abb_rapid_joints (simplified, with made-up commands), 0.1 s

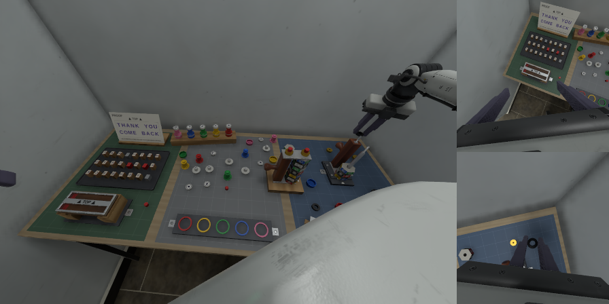R joints 97 87 -106 55 -89 71 19, 358 -771 928, 13 -16 -98, -77 -63 0, 27. L joints 145 71 -119 121 -80 87 47, 428 320 1138, 37 0 -93, 0 -100 0, 128. Torso joints 392. Base. Head -25 48. Camera 142 -33 1359, 61 -28 -74, -42 -91 0
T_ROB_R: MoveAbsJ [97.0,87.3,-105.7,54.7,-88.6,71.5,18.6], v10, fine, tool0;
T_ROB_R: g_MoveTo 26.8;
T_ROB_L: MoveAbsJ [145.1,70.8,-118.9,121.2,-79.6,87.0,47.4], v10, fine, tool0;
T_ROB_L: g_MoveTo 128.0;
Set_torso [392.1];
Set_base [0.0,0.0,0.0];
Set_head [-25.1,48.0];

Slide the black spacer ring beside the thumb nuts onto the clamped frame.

T_ROB_R: MoveAbsJ [103.4,95.4,-98.2,68.9,-96.5,83.1,16.2], v600, fine, tool0;
T_ROB_R: g_MoveTo 0.3;
Set_base [-0.1,0.0,0.0];
Set_head [-25.0,48.0];
